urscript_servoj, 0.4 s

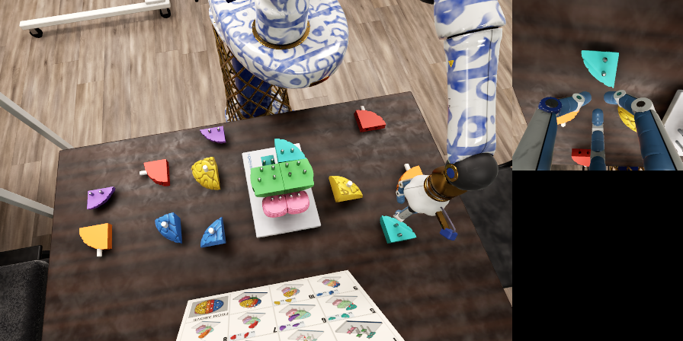R joints -26 64 -34 74 38 55 116, 624 68 837, -1 0 -100, -66 -75 1, 23, tips 0 -20 146, 17 10 147, -17 10 146. Torso joints 572. Base. Camera 652 -334 1566, -36 14 -92, 43 90 -3
servoj([-0.4589, 1.1128, -0.5988, 1.2829, 0.6652, 0.9548, 2.0317])
rq_move(214)
set_thumb([0.000, -0.020, 0.146])
set_index([0.017, 0.010, 0.147])
set_middle([-0.017, 0.010, 0.146])
set_torso([0.572])
set_base([0.000, 0.000, 0.0000])

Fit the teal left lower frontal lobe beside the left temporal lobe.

servoj([-0.3925, 1.2112, -0.5993, 1.1328, 0.6855, 0.9846, 2.0984])
rq_move(213)
